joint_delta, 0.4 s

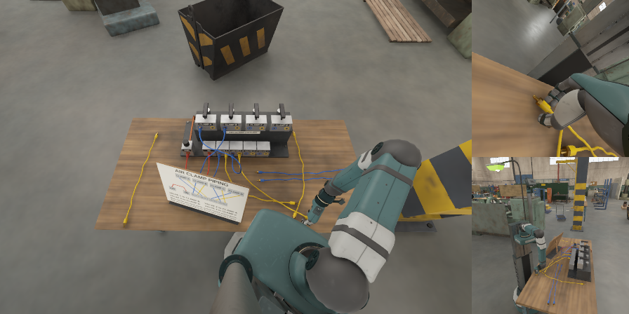R joints 4 78 102 38 171, 317 -29 835, -2 10 -100, -100 -5 1, 28, tips 15 25 124, 21 68 125, 4 69 126. Torso joints 880. Base. Head 34 63. Camera -7 208 1811, 38 25 -89, 55 -83 0

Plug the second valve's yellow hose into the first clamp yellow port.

R501504496498499492t500504500i500496500m500494499 B500500500 E500500
